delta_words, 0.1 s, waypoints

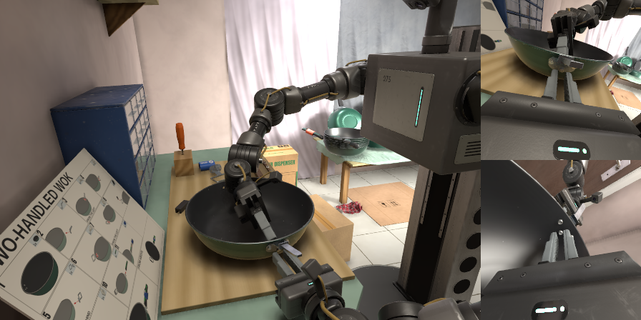R 49 397 537, 34 32 -88, -24 -88 -41, 12. L 67 415 495, -36 2 93, 93 0 36, 14. Base. Camera 475, -2 36 93, 100 5 0

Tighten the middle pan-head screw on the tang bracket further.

R right 4 down 3 near 6 tipnear 6 ccw 5 tipleft 14 L right 0 cw 1 B500500500
